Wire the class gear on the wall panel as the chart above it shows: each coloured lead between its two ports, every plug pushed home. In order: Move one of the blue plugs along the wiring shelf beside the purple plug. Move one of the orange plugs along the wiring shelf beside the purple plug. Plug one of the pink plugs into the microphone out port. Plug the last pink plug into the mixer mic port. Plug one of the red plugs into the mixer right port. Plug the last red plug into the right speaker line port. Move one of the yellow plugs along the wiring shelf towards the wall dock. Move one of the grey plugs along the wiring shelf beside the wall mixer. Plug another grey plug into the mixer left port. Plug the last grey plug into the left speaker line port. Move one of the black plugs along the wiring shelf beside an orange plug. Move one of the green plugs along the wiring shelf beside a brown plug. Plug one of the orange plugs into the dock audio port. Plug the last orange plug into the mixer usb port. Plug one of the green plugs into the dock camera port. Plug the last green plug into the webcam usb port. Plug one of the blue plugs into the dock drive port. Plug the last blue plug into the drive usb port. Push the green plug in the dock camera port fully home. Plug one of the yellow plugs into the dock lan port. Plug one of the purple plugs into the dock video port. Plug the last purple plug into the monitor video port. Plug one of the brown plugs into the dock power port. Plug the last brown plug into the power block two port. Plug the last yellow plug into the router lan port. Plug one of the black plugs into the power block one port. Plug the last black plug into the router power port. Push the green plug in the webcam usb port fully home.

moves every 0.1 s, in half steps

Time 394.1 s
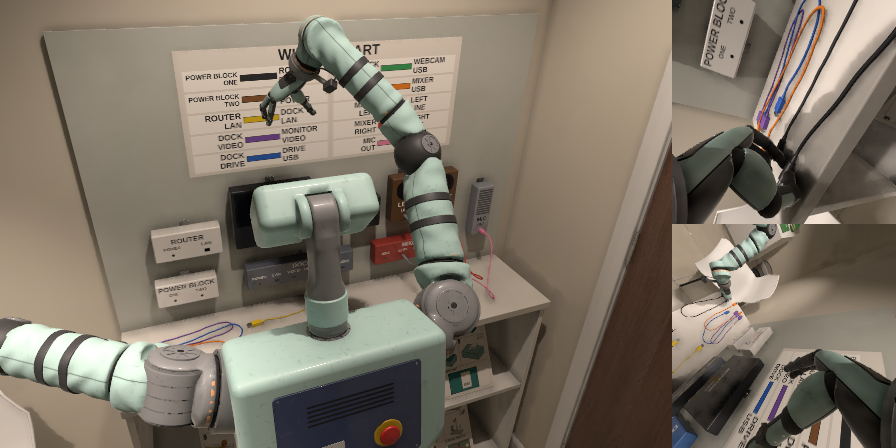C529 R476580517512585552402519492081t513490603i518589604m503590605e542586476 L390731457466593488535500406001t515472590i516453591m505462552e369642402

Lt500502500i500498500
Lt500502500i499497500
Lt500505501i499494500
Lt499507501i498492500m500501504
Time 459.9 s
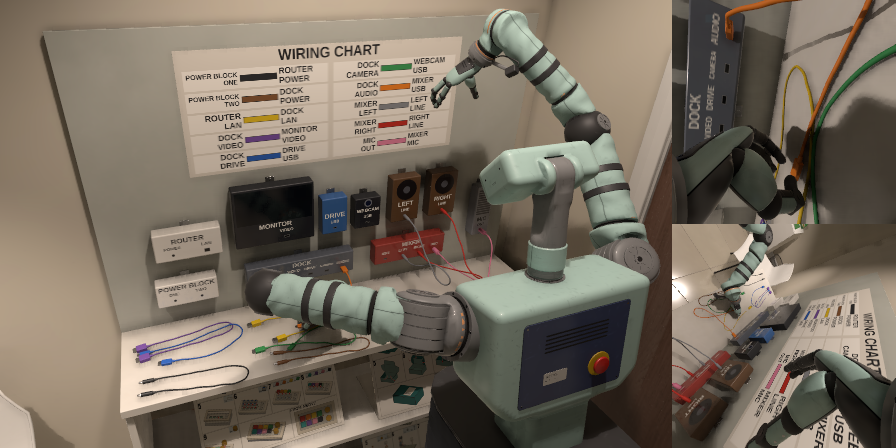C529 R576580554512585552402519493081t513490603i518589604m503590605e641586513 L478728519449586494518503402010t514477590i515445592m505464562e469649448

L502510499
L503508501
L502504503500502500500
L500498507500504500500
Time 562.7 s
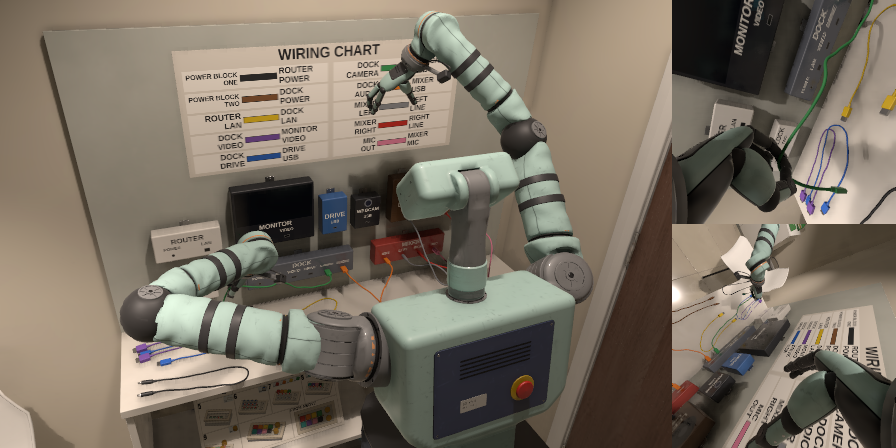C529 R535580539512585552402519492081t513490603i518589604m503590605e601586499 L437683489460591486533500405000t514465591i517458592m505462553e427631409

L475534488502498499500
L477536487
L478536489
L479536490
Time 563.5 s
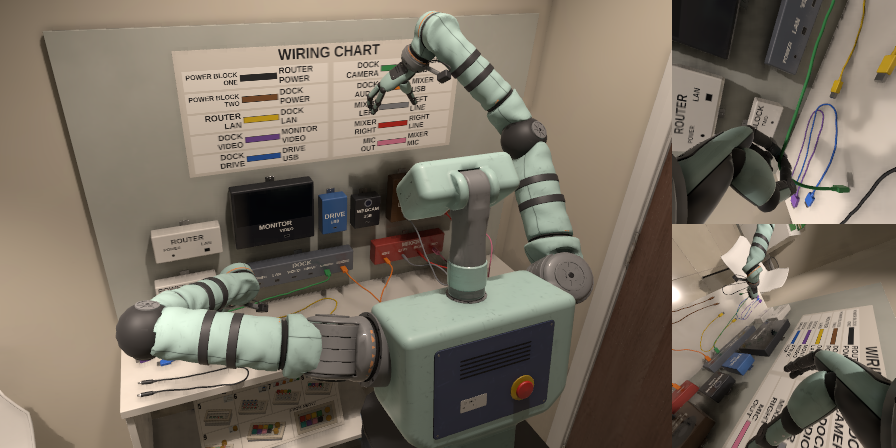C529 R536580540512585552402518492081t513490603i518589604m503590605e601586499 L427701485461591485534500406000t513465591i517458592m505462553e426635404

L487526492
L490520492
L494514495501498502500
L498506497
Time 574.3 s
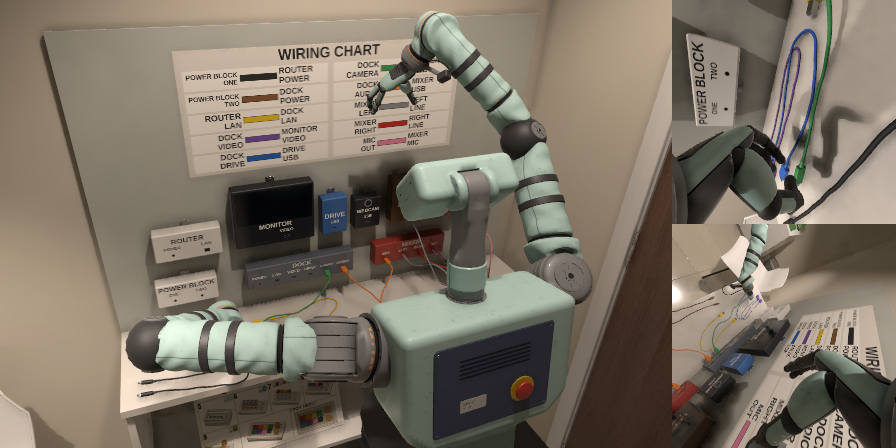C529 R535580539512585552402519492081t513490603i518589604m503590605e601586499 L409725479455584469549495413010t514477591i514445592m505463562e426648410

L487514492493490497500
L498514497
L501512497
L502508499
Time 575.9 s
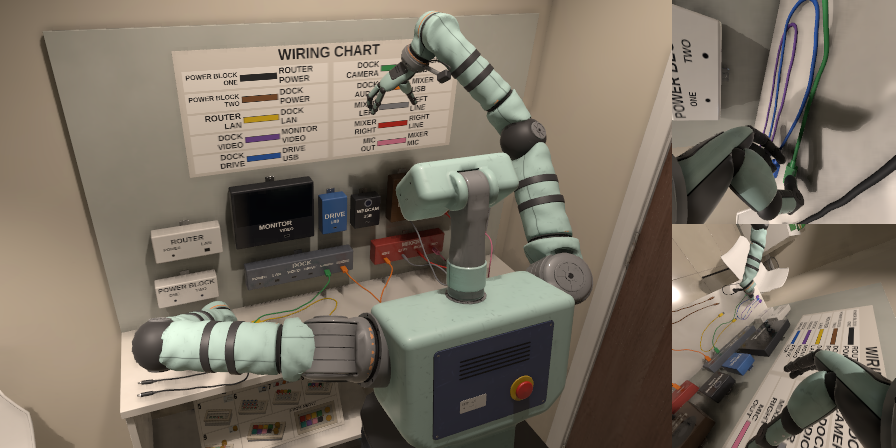C529 R535580539512585552402519492081t513490603i518589604m503590605e601586498 L405730481458584465553491416010t514477591i514445592m505463562e426652413

hold
hold
hold
hold
hold
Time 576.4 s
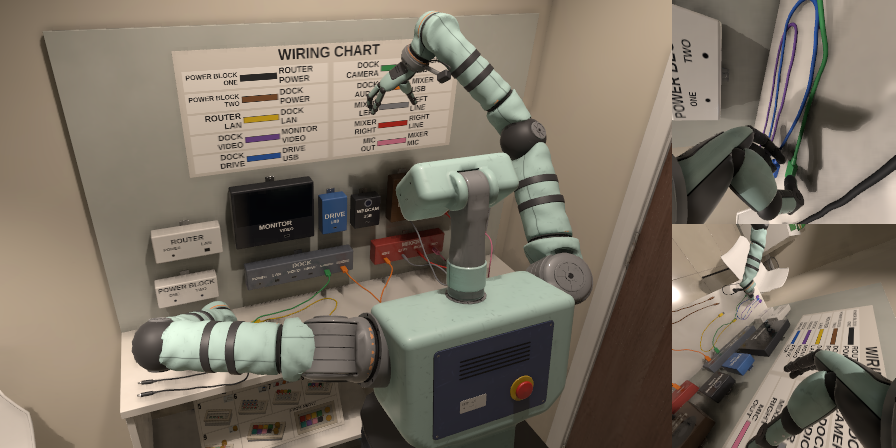C529 R535580539512585552402519492081t513490603i518589604m503590605e601586498 L405730481458584465553491416010t514477591i514445592m505463562e426652413

L504500499506500505500
L506504498511502509500
L508506497512502511500
L506504498510502510500
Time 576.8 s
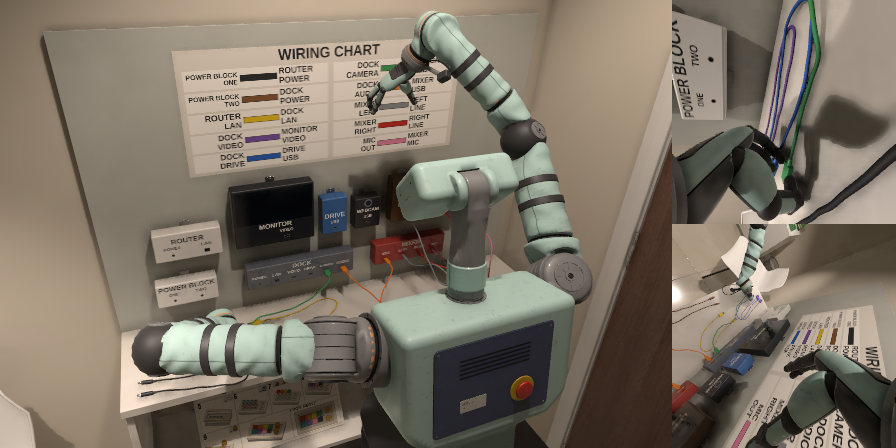C529 R536580539512585552402519492081t513490603i518589604m503590605e601586498 L405731481452583472553501415010t514476590i514445591m505463562e426653412

hold
L503502498501500502500
hold
Lt502501501
Lt502498501i500502501
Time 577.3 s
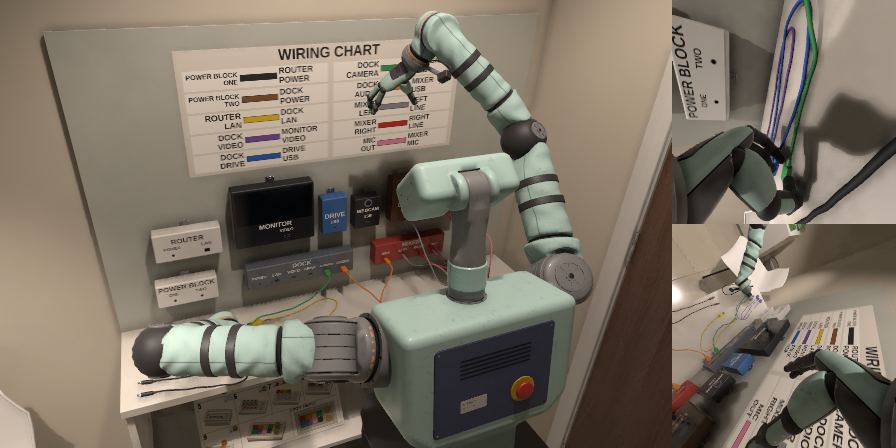C529 R536580539512585552402518492081t513490603i518589604m503590605e601586499 L405731481450583473552504415010t513476590i514445591m505463562e426654412

Lt502496500i501505500
hold
Li501505500
Li501505500
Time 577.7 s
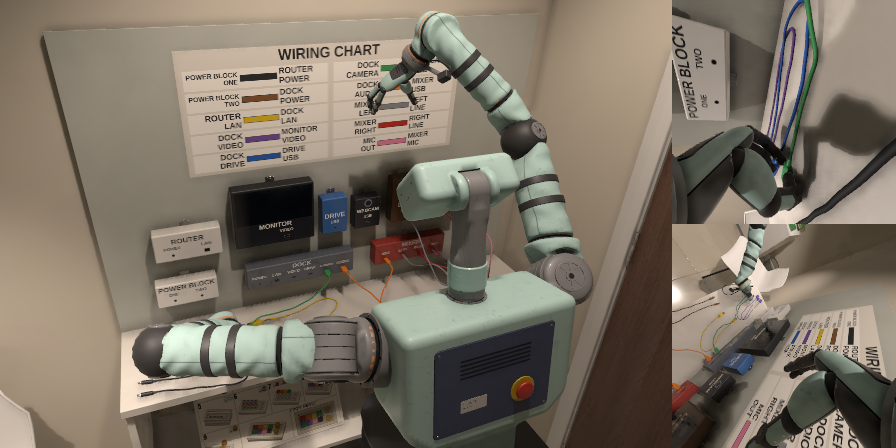C529 R536580539512585552402518492081t513490603i518589604m503590605e601586499 L406731481450583473552504415005t514473590i515448591m505463562e426654412

hold
Lt500503500i500503500
Lt500499499i500504498m500500499
Lt501494497i501507496m500500497
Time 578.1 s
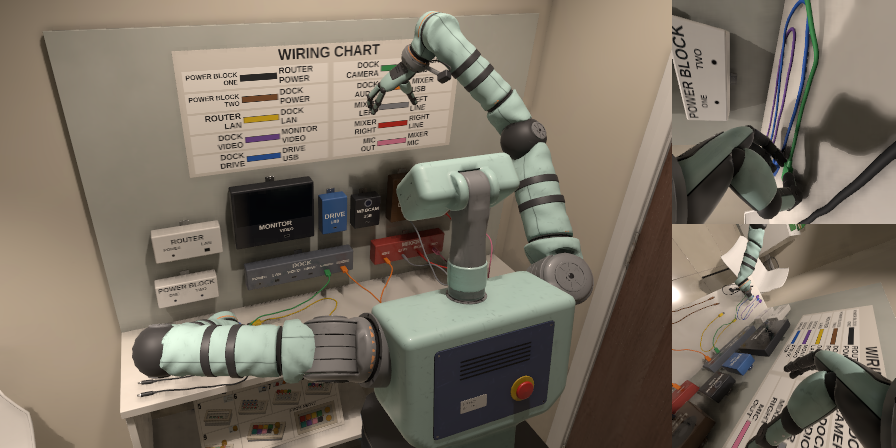C529 R536580539512585552402519492081t513490603i518589604m503590605e601586499 L406731481450583473552504415004t514474590i515450591m505463562e426654412

Lt501490496i502510495
Lm500500497
Lm500500497
Lt502490496
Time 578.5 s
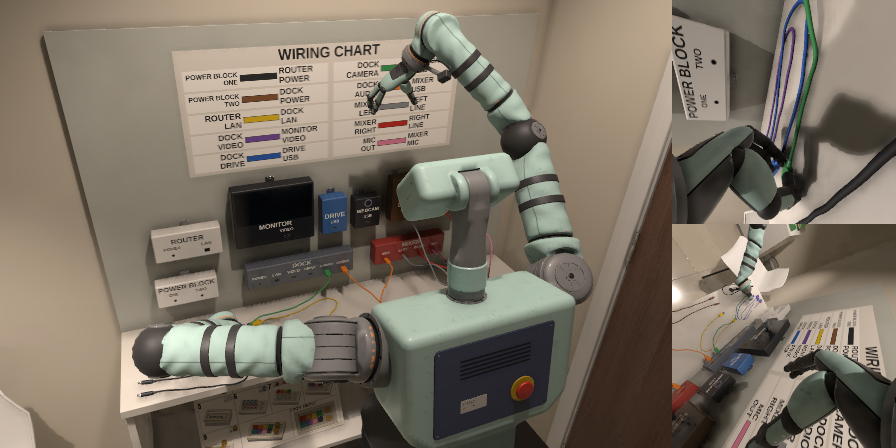C529 R536580539512585552402518492081t513490603i518589604m503590605e601586499 L406731481450583473552504415003t514472589i515451591m506463557e426654412

Lm500500497
hold
Lt502488495i502512494m500500498
Lt503481490i504518489m500500498
Lt503480488i504519487
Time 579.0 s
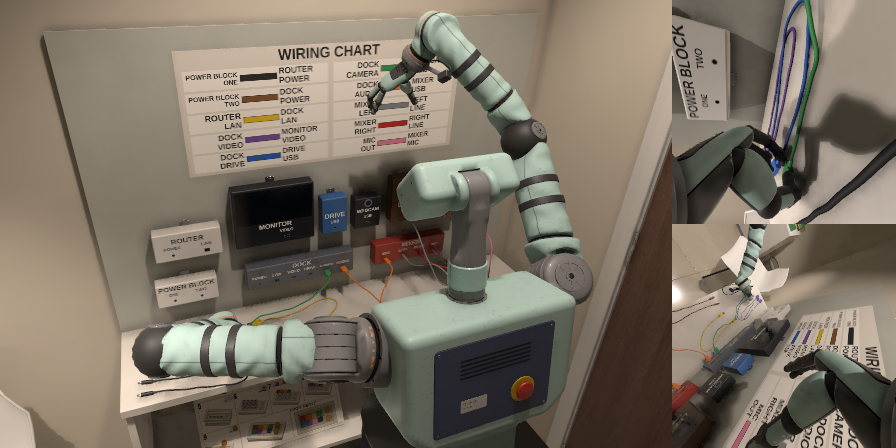C529 R536580539512585552402518492081t513490603i518589604m503590605e601586499 L406731481450583473552504415002t514472590i516451591m506463555e426654412

L503500498t503480488m500499498
Lt503479487i504520486
hold
L501498497
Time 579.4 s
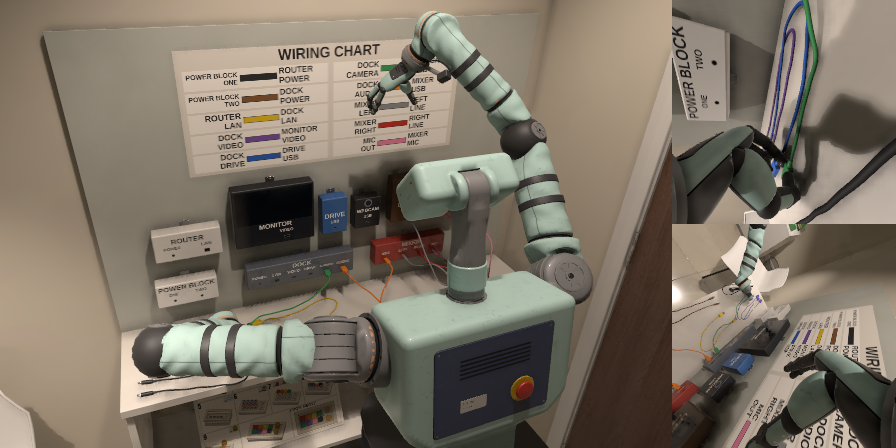C529 R536580539512585552402519492081t513490603i518589604m503590605e601586498 L406731481451583473552503415003t514472590i515451592m506462553e426654412

L501496497
hold
hold
Lt503483491i503516490m500500499
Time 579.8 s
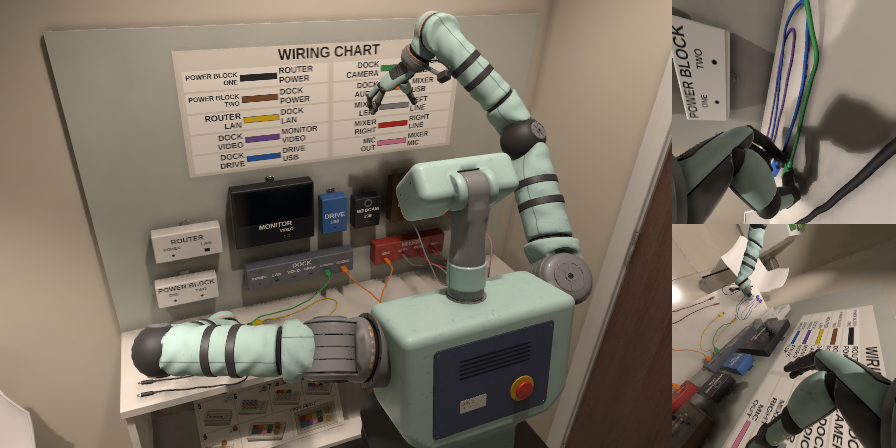C529 R535580539512585552402519492081t513490603i518589604m503590605e601586498 L406731481451583473552503415003t514472591i515451592m506462553e426653412

Lt502488494i502512493
Lt502489495i502511494
Lt502488494i502512493
Lt502486492i501514491
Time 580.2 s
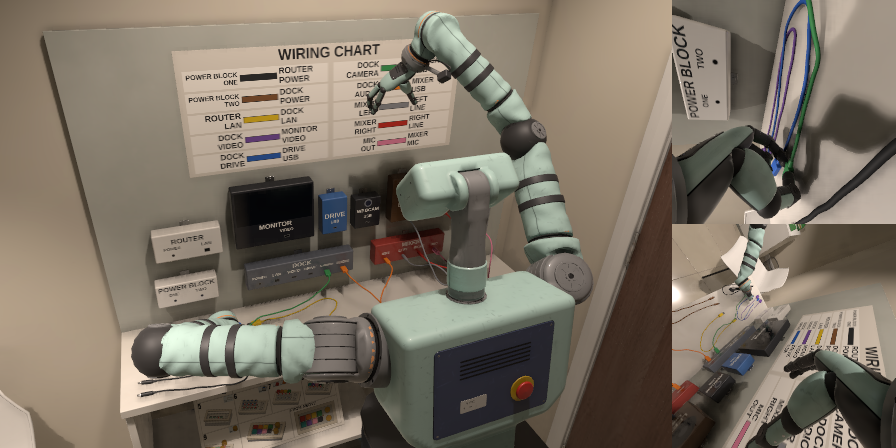C529 R536580539512585552402519492081t513490603i518589604m503590605e601586498 L406731481451583473552503415003t514472591i515451592m506462552e426653412

Lt503484491i502516490
Lt502486493i503513492
Lt502485492i503514491
L503492501t503482490i504517489
L504484499t502486493i503514492
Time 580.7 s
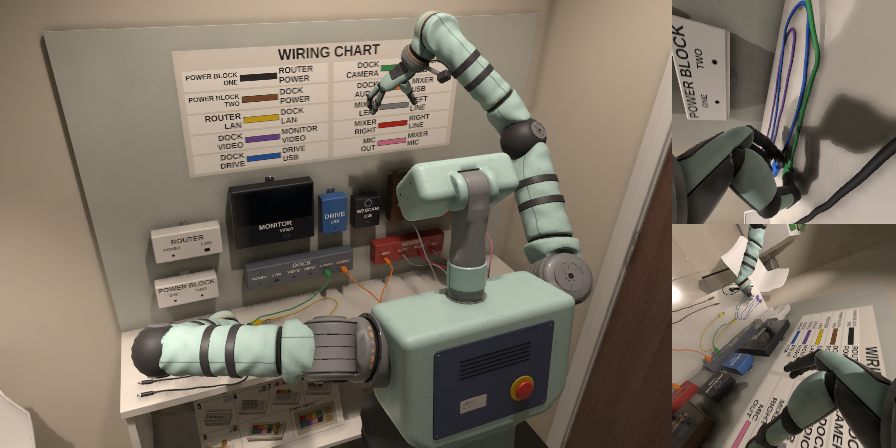C529 R535580539512585552402519492081t513490603i518589604m503590605e601586498 L406731481451583473552503415003t514472591i515451592m506462552e426653412

L507474500t502489494i502511493
L510464500
L514454503i502511493
L523442506
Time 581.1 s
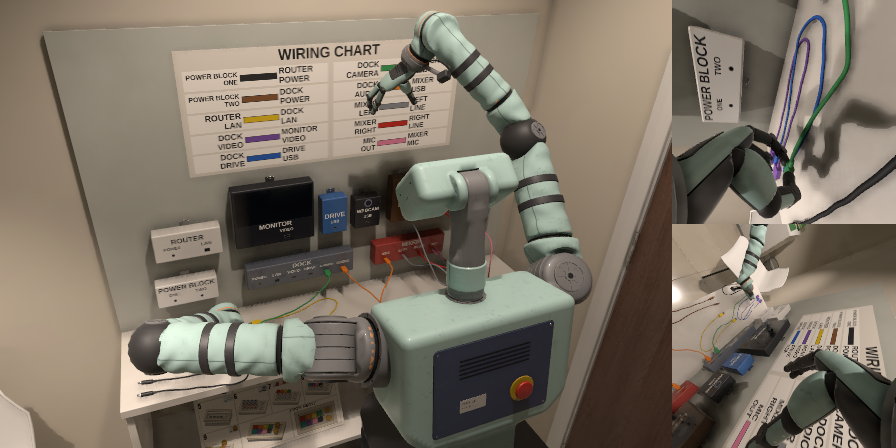C529 R535580539512585552402519492081t513490603i518589604m503590605e601586498 L407725481451583473552503415002t514472591i519452592m506462552e426650410

L529432507
L533422509t502487493i503512493
L532422507t502485492i503514492e501464504
L531432506t502483490i504516490
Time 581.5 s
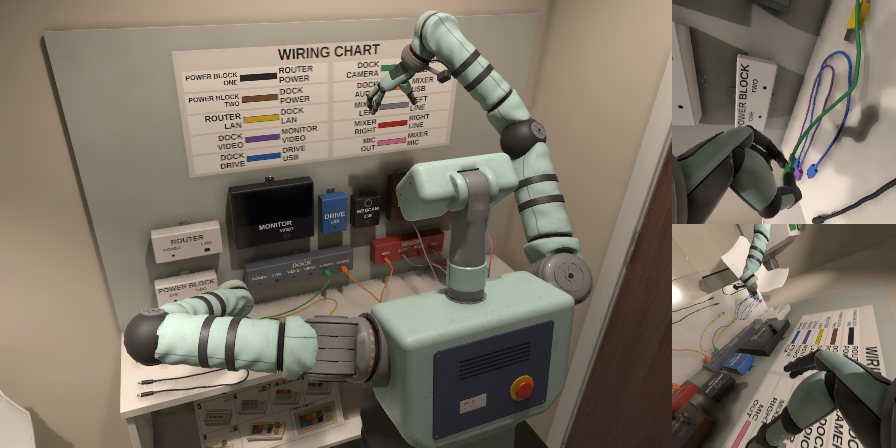C529 R535580539512585552402519492081t513490603i518589604m503590605e601586498 L413710483451583473552503415003t515472591i515452592m506462552e426642410

L522450504t502481489i504517488
L510476500t502479487i504519486
hold
L502496499t501484491i503515490
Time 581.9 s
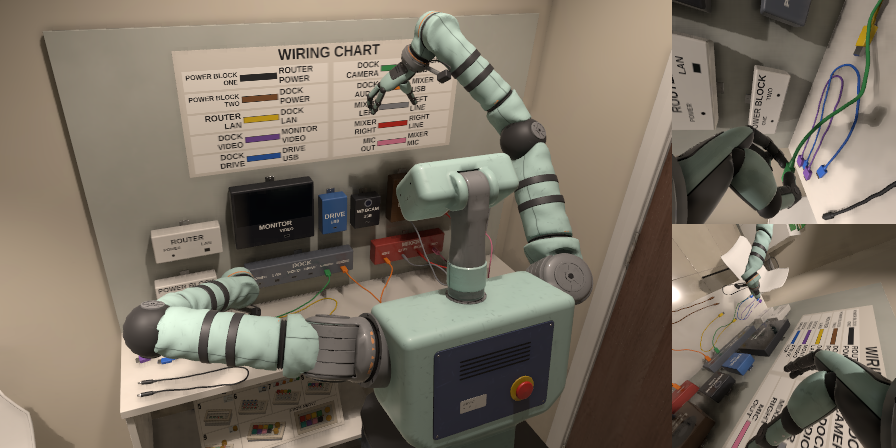C529 R535580539512585552402519492081t513490603i518589604m503590605e601586498 L416702484451583473552503415003t515472591i516452592m506462552e426640410

Lt500488494i502511493
hold
hold
hold
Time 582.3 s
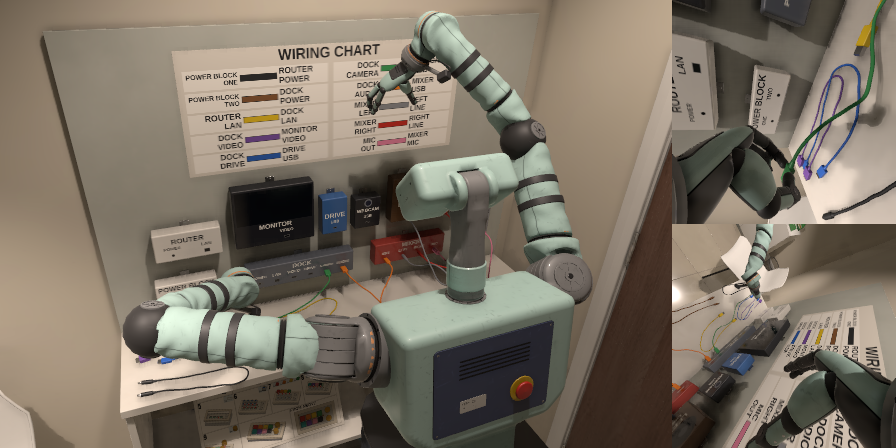C529 R535580539512585552402519492081t513490603i518589604m503590605e601586498 L416702484451583473552503415003t514472591i515452592m506462552e426640410

L517474503500508500500
L532448507500516500500
L542428512499524498500
L549416515499528498500t501486492i503513491
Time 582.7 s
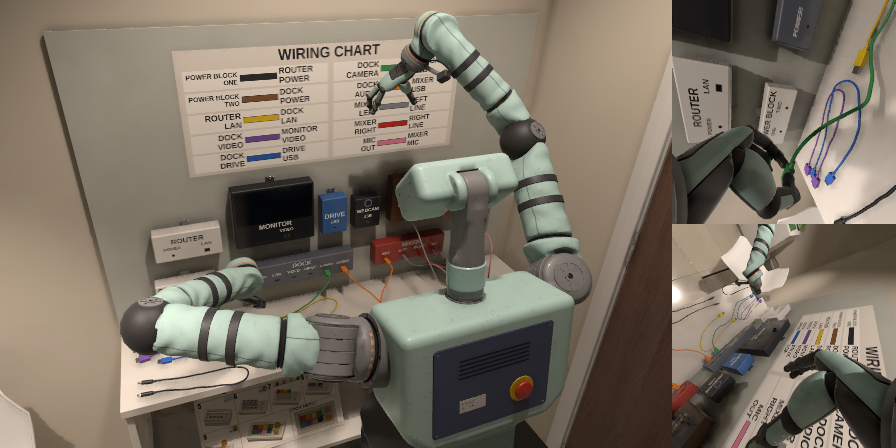C529 R535580539512585552402519492081t513490603i518589604m503590605e601586498 L422693486448583478542503409003t513472591i515452592m506462552e426636408

L553410514499530498500t502484491i503515489
L555410516499530498500t503482490i504517488
L556412517499530498500t503480488i504519486
L559412518498532497500t503479486i504520484
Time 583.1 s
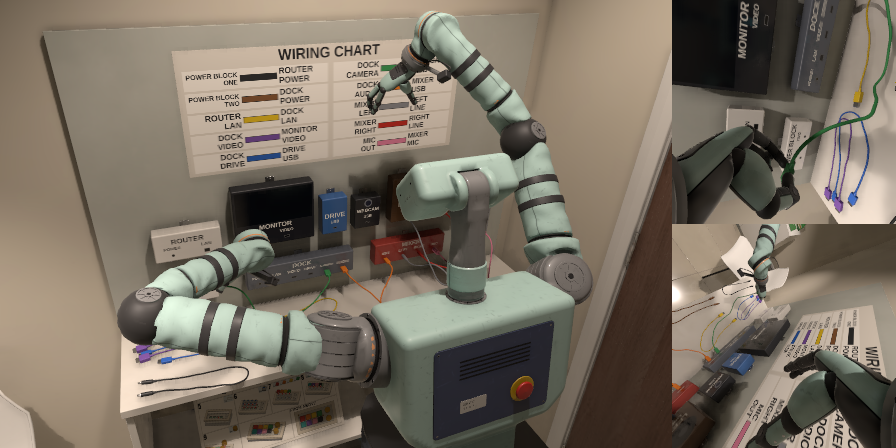C529 R536580539512585552402519492081t513490603i518589604m503590605e601586498 L434674490445583490520502402003t513472591i515452593m506462552e427629406

L564416522498532497500t504478485i505521483
L570424525499532498500t504478486
L578436529500534500500
L586444533500534500500
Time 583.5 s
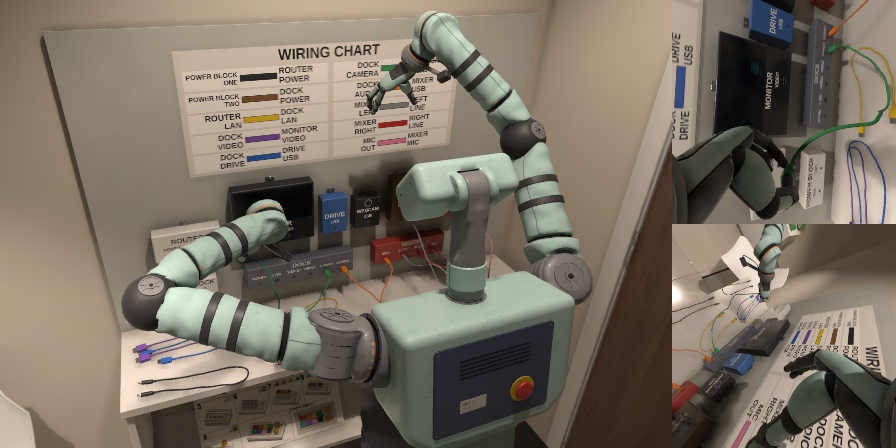C529 R535580539512585552402519492081t513490603i518589604m503590605e601586498 L446660495445584501499501400002t512472591i515452593m506462552e428626411

L587450535500532500500e509492562
L588456536499532498500e513488564
L588456536500534500500
L590458535502534499500t504480487i505520485
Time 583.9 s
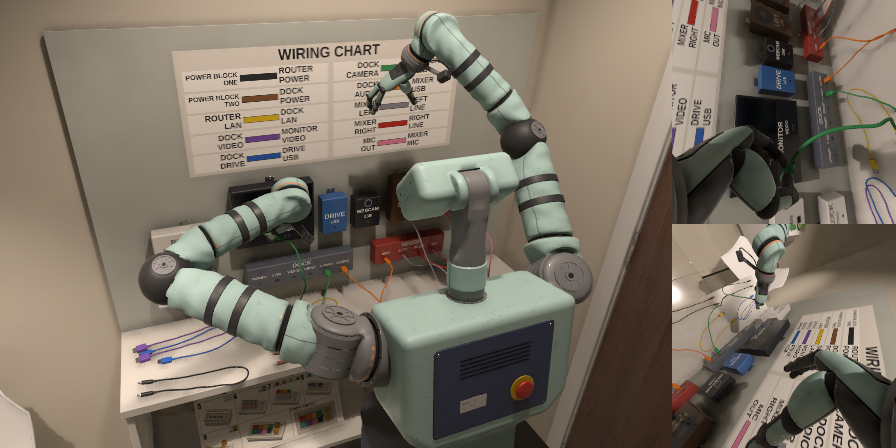C529 R535580539512585552402519492081t513490603i518589604m503590605e601586498 L465649503447584514474500404002t512472591i515452593m506462552e431623425

L590462535502532499500t504478486i505521483
L589466538500534500500t504478485
L592476541500534500500
L591486544502534499500
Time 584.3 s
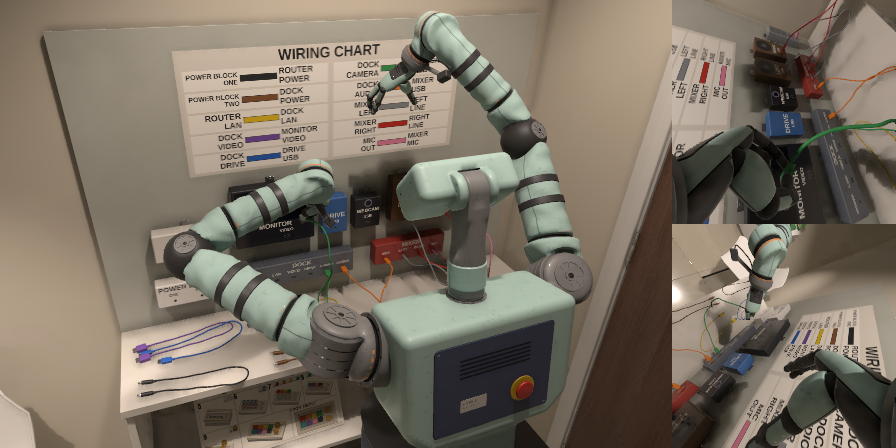C529 R536580539512585552402519492081t513490603i518589604m503590605e601586498 L488642514453584528447499415002t512472591i515452593m506462552e437622441

L589498545502534499500
L589508548502534499500
L589514548502534499500
L586516548502536499500
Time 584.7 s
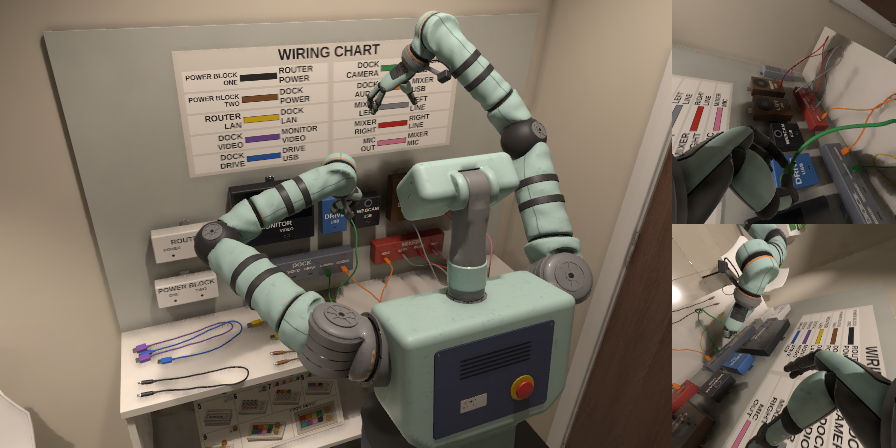C529 R536580540512585552402519492081t513490603i518589604m503590605e601586498 L508643525462584539427499431002t512472591i515452593m506462552e447626456

L586516548502536499500
L584518549502534499500
L576524554502532499500
L564532558500530500500
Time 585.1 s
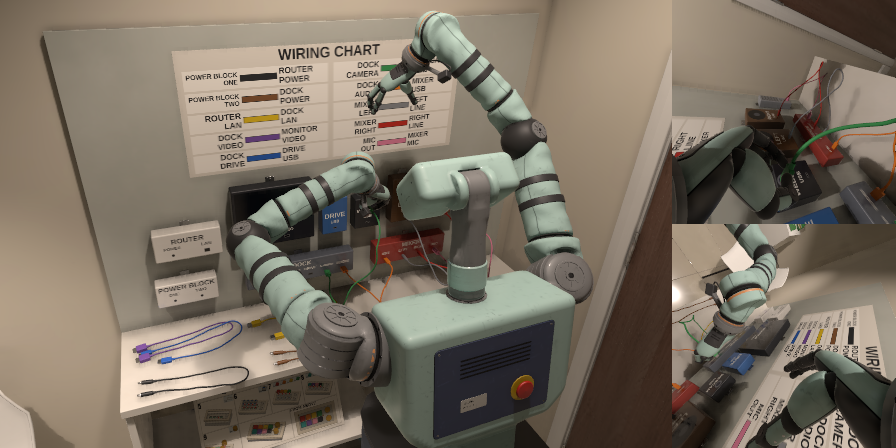C529 R536580540512585552402518492081t513490603i518589604m503590605e601586498 L527648537474584547412499453002t512472591i515452593m506462552e459633469

L534542557499522498500
L506548552498514497500
L494542541498510497500
L492532530499506498500
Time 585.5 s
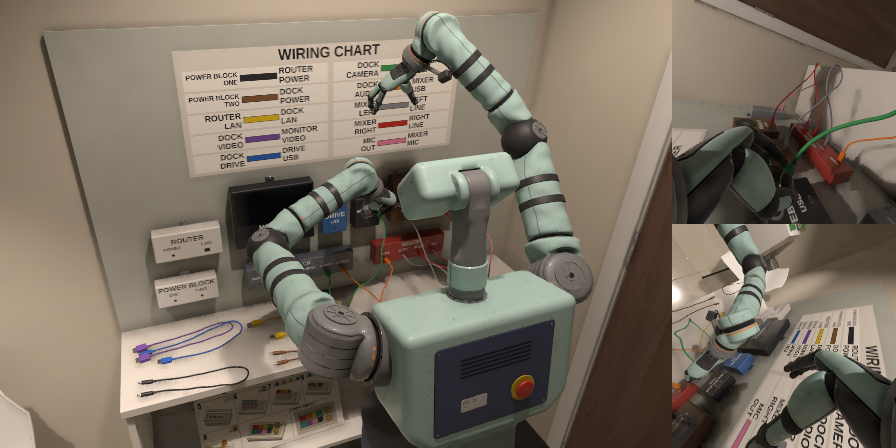C529 R536580540512585552402518492081t513490603i518589604m503590605e601586498 L531657548481586548406499465002t512472591i515452593m506462552e467641474

L493522522499504498500
L496516515
L497508507500502500500t504480488i504520484
L499500498500500500500t503484491i504517487
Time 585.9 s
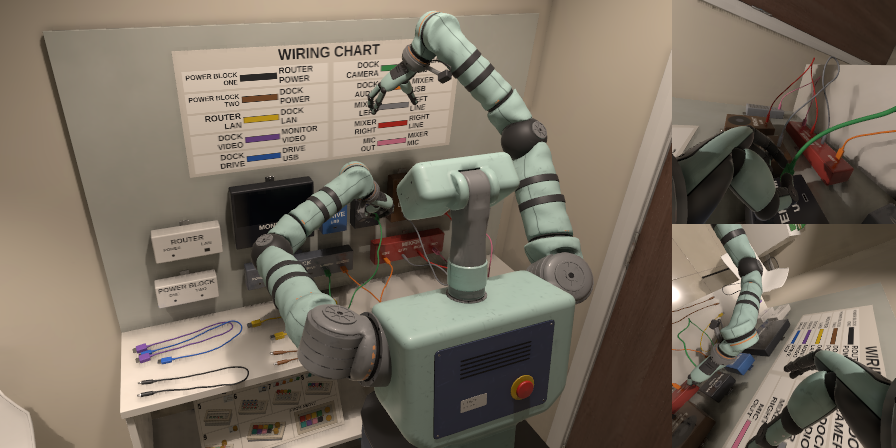C529 R536580540512585552402518492081t513490603i518589604m503590605e601586498 L530662552483586547406499467002t512472591i515452593m506462552e468644475

Lt502488494i502513491
Lt502490495i502512492
L499498498
hold
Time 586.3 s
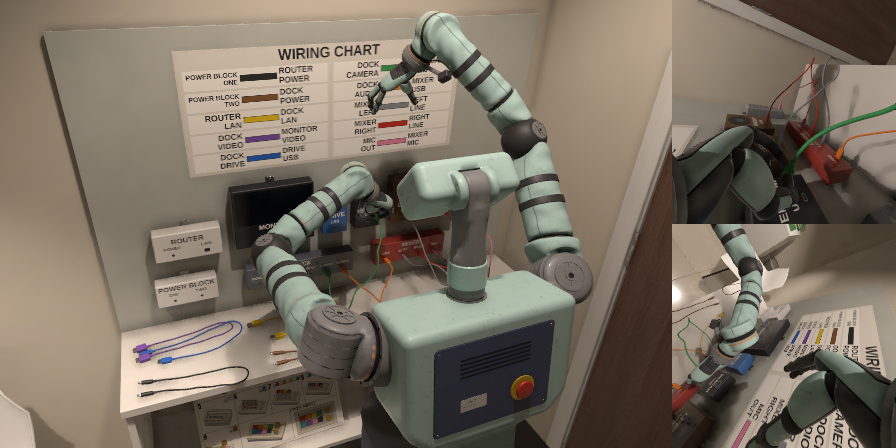C529 R536580540512585552402518492081t513490603i518589604m503590605e601586498 L530662552483586547406499467002t512472591i517452593m506462552e468644475

hold
hold
hold
hold
R517514508497496499500 L498508501501494497500
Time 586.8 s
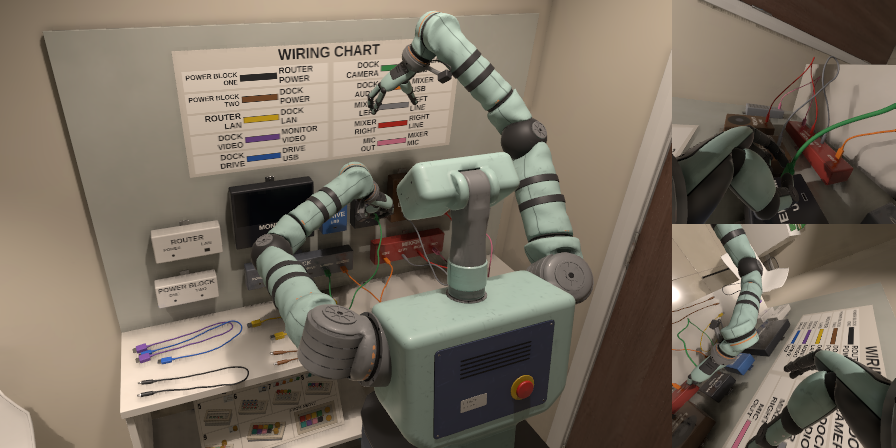C529 R536580540512585552402518492081t513490603i518589604m503590605e601586498 L530662552483586547406499467002t512472591i517452593m506462552e468644475

R534530518496492501500 L496520505499486496500
R549544529494490502500 L497526509501484494500
R560552534491490501500 L497524509502484496500
R563556535490488500500 L496522508501486497500
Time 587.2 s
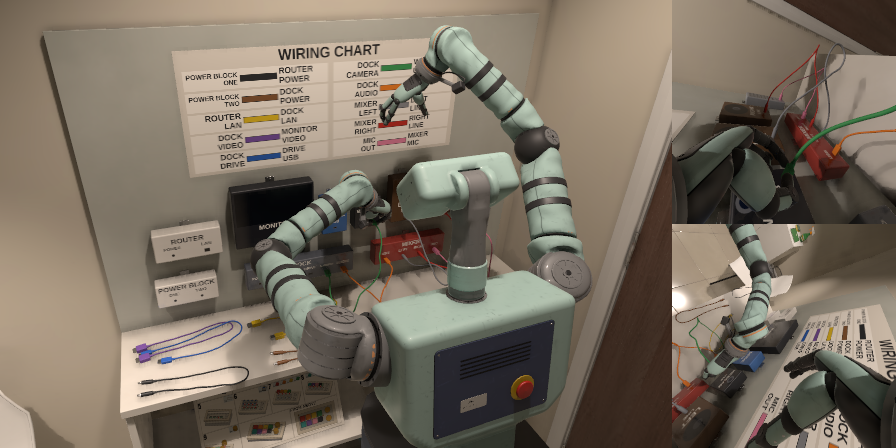C529 R544588545508587549403517486081t513490603i518589604m503590605e613593506 L529667554481587546409503458002t512472591i517452593m506462552e468647474

R560556534490486500500 L495518506501488497500
R557556536492486498500 L495512506
R554556540492488498500 L495508506502498499500
R548558545490490500500 L495502503
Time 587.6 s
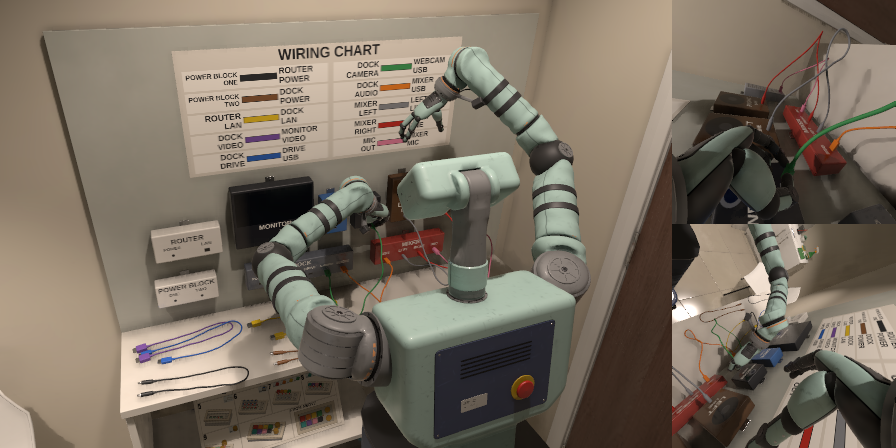C529 R559603555503590544405516474081t513490603i518589604m503590605e625603511 L528671556479587545413504451002t512472591i517452593m506462552e468649474

R543560548491490501500
R540560550493490500500
R535558551494490499500 L501496497
R532552546494490499500
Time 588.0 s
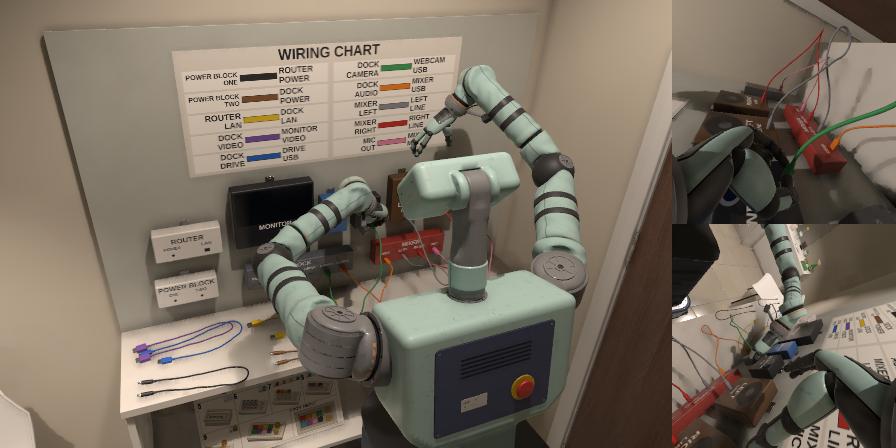C529 R568617566499593538407513465081t513490603i518589604m503590605e628612515 L528671557480587545413505451002t512472591i517452593m506462552e468650474

R528546541494492499500
R520538532497494499500
R515526521499496498500
R508512509
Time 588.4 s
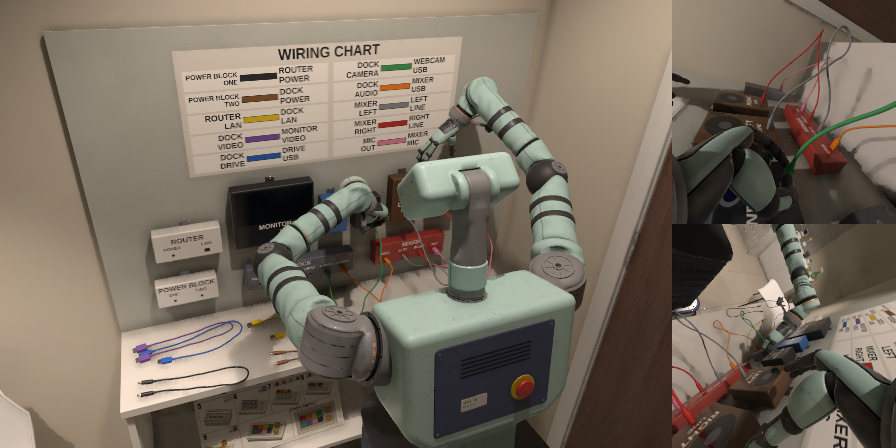C529 R573626575497594535409512460081t513490603i518589604m503590605e626617517 L528671557480587545413505451002t512472591i517452593m506462552e468650474

hold
hold
hold
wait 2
R498496497 L498498497
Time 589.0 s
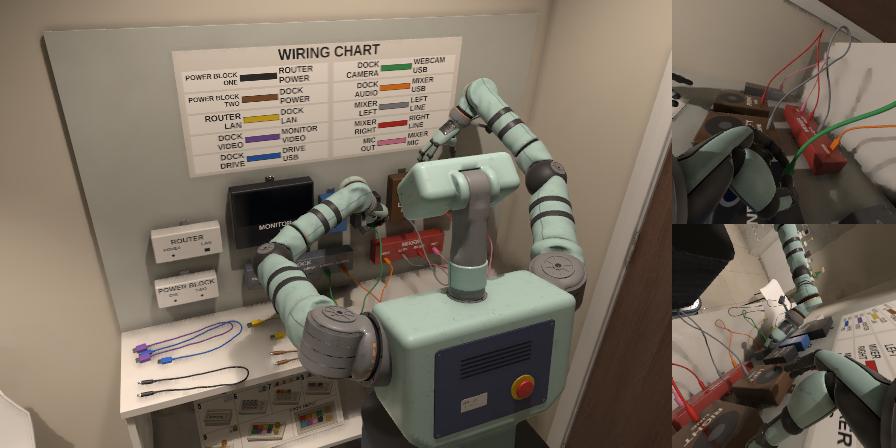C529 R573627575498594535409513460081t513490603i518589604m503590605e626617517 L528671557480587545413505451002t512472591i517452593m506462552e468650474

R495496496 L497498495
Re491496501
hold
hold
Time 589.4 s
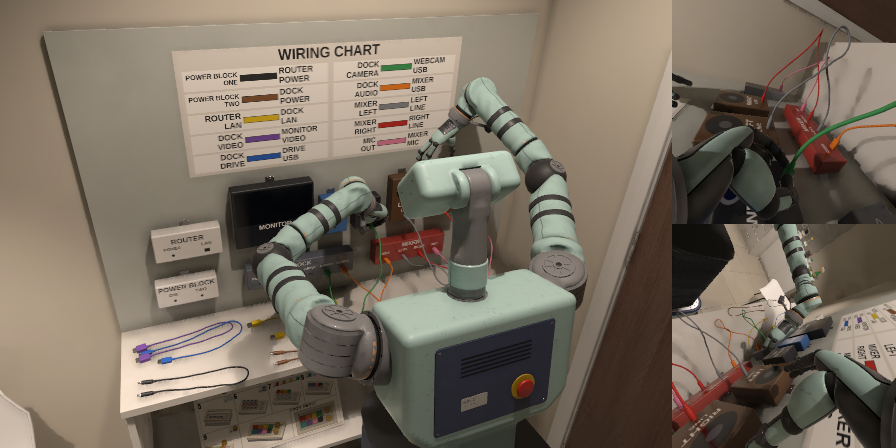C529 R573626575498594535409513460081t513490603i518589604m503590605e626616517 L528671557480587545413505451002t512472591i517452593m506462552e468649474

hold
L498496501493508493500
L498496504488514486500
L497496502492510488500
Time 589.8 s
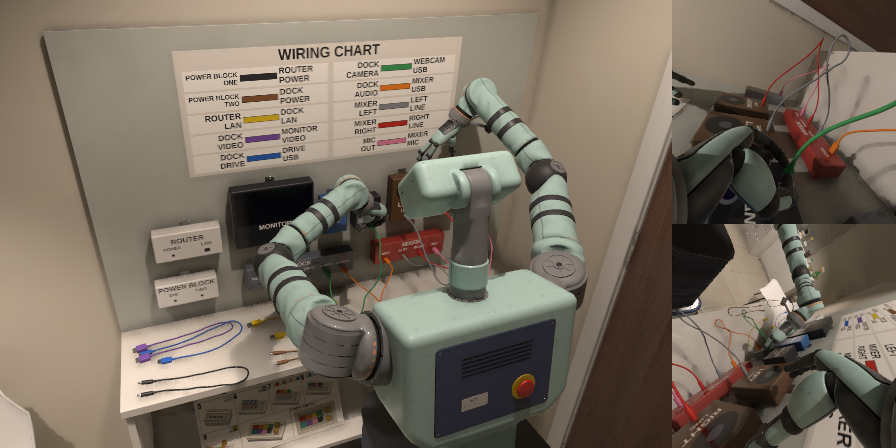C529 R573627575498594535409513460081t513490603i518589604m503590605e626616517 L528672557486590542410507456002t512472591i517452593m506462552e469650474

L496496501t503487494i502513491
Lt503489495i501511492
L501496497
R499496496 Li502512492
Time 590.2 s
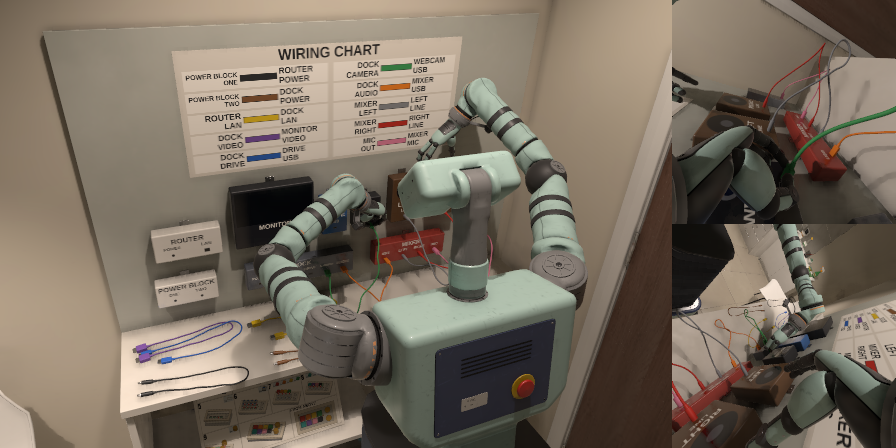C529 R573627575498594535409513460081t513490603i518589604m503590605e626616517 L528672558489591541410508457002t512472591i516452592m506462552e469650474

Li501511493
hold
hold
hold
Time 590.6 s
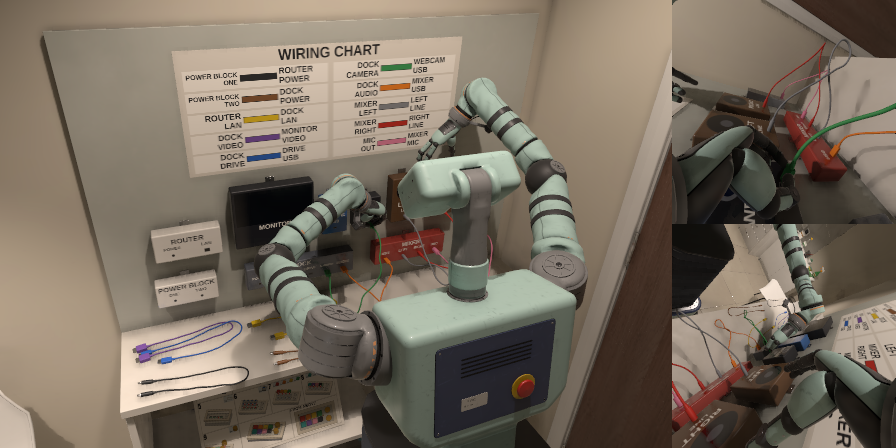C529 R573627575498594535409513460081t513490603i518589604m503590605e626616517 L528672558489591541410508457003t513472591i515452592m506462552e469650475

hold
hold
hold
hold
